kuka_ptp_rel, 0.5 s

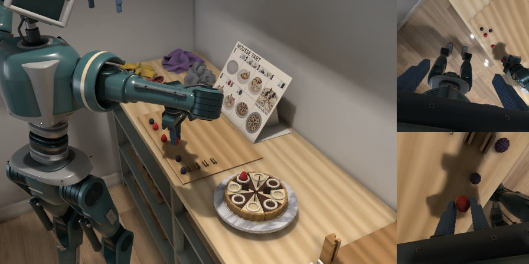R joints 81 86 -108 135 -110 72 -40, 275 -327 81, 0 -1 -100, -100 -3 1, 25. L joints 150 5 -109 75 -30 98 -117, 352 -18 520, 0 0 -100, 0 -100 0, 110. Torso joints 486. Base. Camera -751 -914 928, 74 36 -57, 43 -90 0

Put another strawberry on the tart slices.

R: PTP_REL {A1 3.16, A2 25.30, A3 1.72, A4 -0.89, A5 5.67, A6 1.55, A7 -27.63}
R: GRIP(24.2)
L: PTP_REL {A1 -0.08, A2 0.07, A3 -0.05, A4 0.29, A5 -0.06, A6 -0.25, A7 0.06}
SET_torso({t1 1.5})
